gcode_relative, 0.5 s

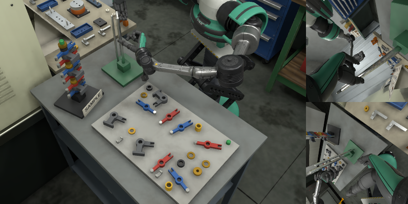R 404 -236 247, -2 99 -17, 40 -15 -90, 96, tips 15 -12 123, 21 106 124, 4 106 125, -13 107 122, -28 104 102. L 487 -77 210, 44 -90 2, 90 44 6, 27, tips 14 -17 127, 23 -81 129, 4 -37 99, -10 -41 66, -21 -39 59. Base. Camera 918 925 1079, -31 -55 -77, -86 50 -1

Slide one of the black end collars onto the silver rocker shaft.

T2 G91 G1 X0.0 Y0.0 Z0.0 A0.0 B0.0 C0.0 S70.7
T2 M100 (thumb) 1.7 12.2 -2.9
T2 M100 (index) -3.8 -8.2 -3.2
T2 M100 (middle) 1.1 -5.0 -10.1
